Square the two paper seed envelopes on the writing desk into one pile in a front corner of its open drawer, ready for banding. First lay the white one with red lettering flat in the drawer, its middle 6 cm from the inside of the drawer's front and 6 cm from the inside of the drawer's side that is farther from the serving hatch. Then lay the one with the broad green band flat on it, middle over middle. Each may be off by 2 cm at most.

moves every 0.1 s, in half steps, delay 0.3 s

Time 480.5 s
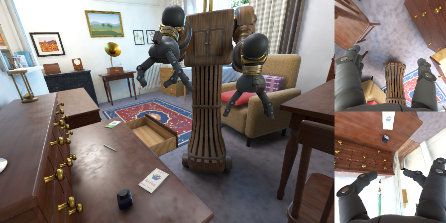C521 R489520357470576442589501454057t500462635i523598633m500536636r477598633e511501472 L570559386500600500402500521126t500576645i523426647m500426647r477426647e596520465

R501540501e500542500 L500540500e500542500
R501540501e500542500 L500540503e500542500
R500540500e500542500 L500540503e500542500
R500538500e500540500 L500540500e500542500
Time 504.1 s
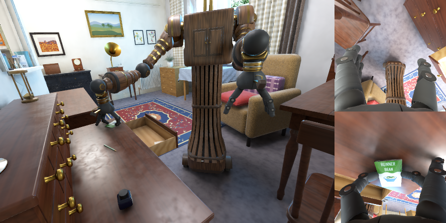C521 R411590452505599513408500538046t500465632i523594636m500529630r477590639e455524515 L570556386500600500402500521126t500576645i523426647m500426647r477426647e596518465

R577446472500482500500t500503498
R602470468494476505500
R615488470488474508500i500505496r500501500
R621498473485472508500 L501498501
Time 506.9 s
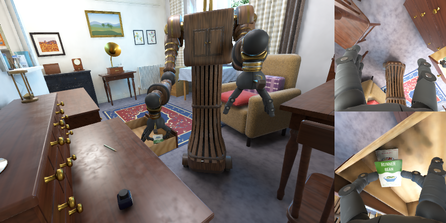C521 R478609431499599514401501488046t500466631i523593637m500530632r477586641e498540506 L570556385500600500402500521126t500576645i523426647m500426647r477426647e596518464

R500510500
hold
hold
hold
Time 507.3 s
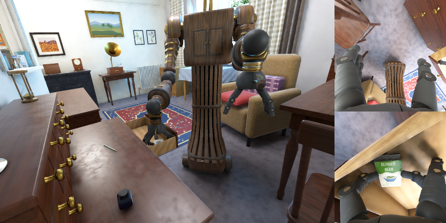C521 R478616431499599514401501488046t500466631i523593637m500530632r477586641e498539504 L570556386500600500402500521126t500576645i523426647m500426647r477426647e596518464

hold
R503500500
R501498499
R503498495 L500500500
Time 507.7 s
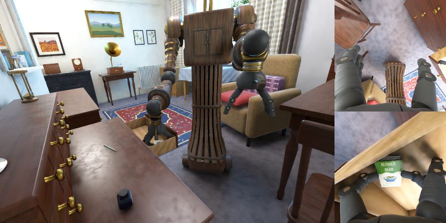C521 R478616431499599514401500488046t500466631i523593637m500530632r477586641e498539504 L570556386500600500402500520126t500576645i523426647m500426647r477426647e596518465

R505498493 L501500501
R505500493
hold
hold
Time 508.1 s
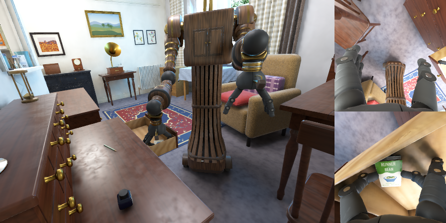C521 R478616430499599514401501488046t500466631i523593637m500530632r477586641e498538504 L570556385500600500402500521126t500576645i523426647m500426647r477426647e596518465

R501502499
hold
hold
hold
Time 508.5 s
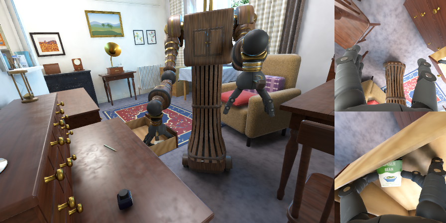C521 R479616429499599514401500488046t500466631i523593637m500530632r477586641e498538503 L569556386500600500402500521126t500576645i523426647m500426647r477426647e596518465

R500498503t500501499m500498499
R500494503t500500501m500499500
R500490500t500499501m500502500
R500484500t500497504m500503500 L500498500
R500466503t500495507i500502498m500509508r500504498
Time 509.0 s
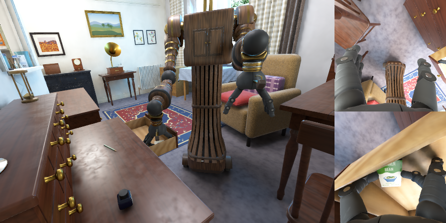C521 R479616429499599514401500488046t500466631i523593637m500530632r477586641e498538503 L570556386500600500402500521126t500576645i523426647m500426647r477426647e596518465

R500446506t500488513i500506495m500511514r500509494
R506418513t500483511i500507494m500516513r500512492 L500498503
R512396519497500500500t500487507i500509493m500512507r500511492
R512390516489500499500m500509503r500508494
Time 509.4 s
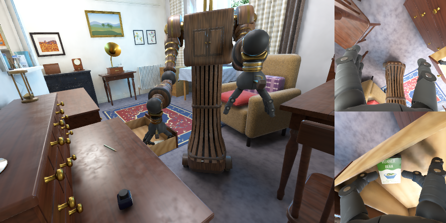C521 R479612429499599514401500488052t500463634i523593637m500533633r477587640e498539504 L570556385500600500402500521126t500576645i523426647m500426647r477426647e596518464

R508394512480498496500t500496500i500507494r500505496
R502410509480498496500i500504496 L501498501
R501430507485500498500
R501458504490500498500
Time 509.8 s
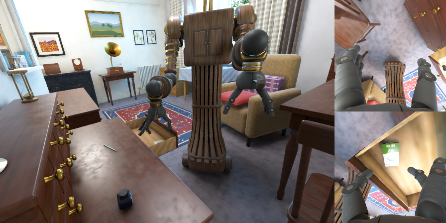C521 R480592433499600509401500488084t500447645i523598633m500549646r477599632e499543511 L570556386500600500402500521126t500576645i523426647m500426647r477426647e596518464

R500484503
hold
hold
hold
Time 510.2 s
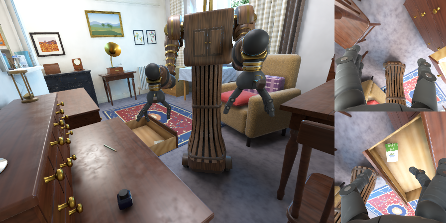C521 R481576434501600496401500487088t500447645i523602630m500552647r477602629e498545515 L570555386500600500402500521126t500576645i523426647m500426647r477426647e596518464

hold
hold
hold
hold
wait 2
